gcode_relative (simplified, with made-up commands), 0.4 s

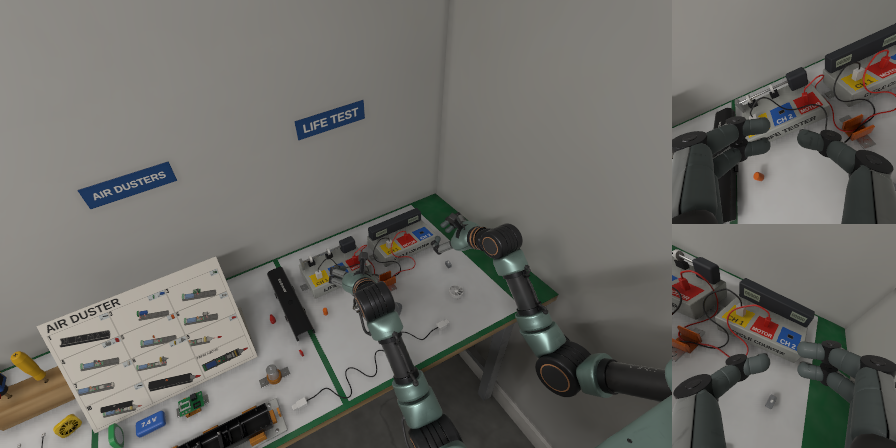R 745 -138 939, 85 8 -51, 30 -88 36, 26, tips 0 -22 130, 12 21 131, -12 21 131. L 745 159 939, 86 -12 -50, -31 -89 -32, 26, tips 0 22 130, 12 -21 131, -12 -21 131. Base. Camera 79 409 1731, 72 -25 -65, -42 -90 -12

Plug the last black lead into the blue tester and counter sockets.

T1 G91 G1 X-80.7 Y-35.3 Z-3.9 A-17.3 B16.6 C6.5 S26.1
T2 G91 G1 X-79.9 Y49.3 Z-4.8 A20.5 B14.7 C-4.0 S25.7
